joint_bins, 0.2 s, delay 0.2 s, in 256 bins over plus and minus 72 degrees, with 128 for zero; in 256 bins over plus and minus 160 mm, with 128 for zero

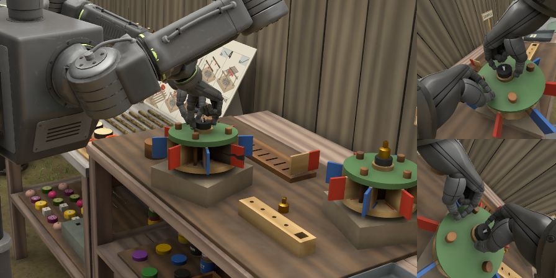R joints 116 19 -122 122 63 -72 118, 462 -36 169, 0 0 -100, 99 -15 0, 28, tips 13 12 105, 12 67 106, 6 36 62, -8 34 55, -18 33 50. L joints 97 42 -111 108 97 -29 27, 476 23 154, -27 -32 -91, -74 67 -1, 0, tips 17 -33 103, 14 -46 103, 6 -37 60, -8 -34 54, -18 -33 48. Torso joints 714. Base. Camera -556 -1138 705, 64 68 -36, 74 -68 3

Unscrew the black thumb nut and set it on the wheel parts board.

130 127 127 128 129 129 129 62 128 130 128 128 126 128 128 128 128 128 128 128 128 128 128 128 128 128 128 128 128 128 19 128 128 128 128 128 128 128 128 128 128 128 128 128 128 128 127 128 128 128
